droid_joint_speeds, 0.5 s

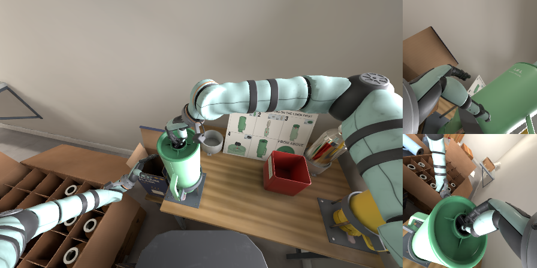R joints 92 37 -78 107 95 -58 39, 403 75 360, -1 -1 -100, 33 94 -1, 0, tips 14 33 104, 18 46 105, 6 43 105. L joints 27 50 -72 68 14 80 92, 413 206 183, -4 -95 31, -100 3 -5, 81, tips 13 11 103, 17 -85 105, 3 -90 105. Torso joints 309. Base. Head 0 45. Camera 106 1 736, 66 0 -75, 0 -100 0

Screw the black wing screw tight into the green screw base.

[0.51, -0.34, -0.38, 0.11, -0.15, -1.05, 2.89, 1.00, 0.000, 0.000, 0.000, 0.000, 0.000, 0.000, 0.000, 0.000, 0.000, 0.00, 0.00, 0.00, 0.00, 0.00, 0.00, 0.00, 0.00, 0.000, 0.000, 0.000, 0.000, 0.000, 0.000, 0.000, 0.000, 0.000, 0.000, 0.000, 0.000, 0.000, 0.00, 0.00]
